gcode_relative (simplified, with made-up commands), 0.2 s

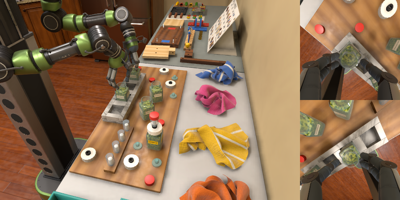R 404 37 132, 0 -1 -100, -47 -88 1, 50, tips 0 -34 146, 12 33 147, -12 33 147. L 404 215 124, 2 0 -100, 64 -77 1, 50, tips 0 34 146, 12 -33 146, -12 -33 146. Base. Camera 740 -679 650, -21 75 -63, 97 25 -3

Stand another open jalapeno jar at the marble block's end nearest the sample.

T1 G91 G1 X14.4 Y-6.6 Z24.8 A0.0 B0.0 C3.1 S53.4
T1 M100 (thumb) 0.0 1.3 0.0
T1 M100 (index) 0.0 -1.3 0.0
T1 M100 (middle) 0.0 -1.2 0.0
T2 G91 G1 X-0.1 Y-0.8 Z12.5 A0.0 B0.0 C0.0 S55.7
